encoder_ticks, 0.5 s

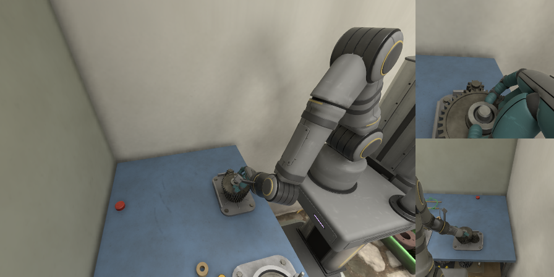R joints -8 21 11 135 117 -62 23, 371 -64 81, 48 -31 -82, -53 -85 1, 19, tips 14 18 91, 15 60 92, 6 38 53. Torso joints 542. Base. Camera 554 322 586, -18 -78 -60, -97 23 -1
1962,2289,2174,3583,3384,1342,2304,19,14,18,91,15,60,92,6,38,53,542,0,0,2048

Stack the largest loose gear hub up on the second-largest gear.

1961,2299,2173,3581,3379,1345,2314,4,16,30,87,16,48,87,6,38,53,542,0,0,2048
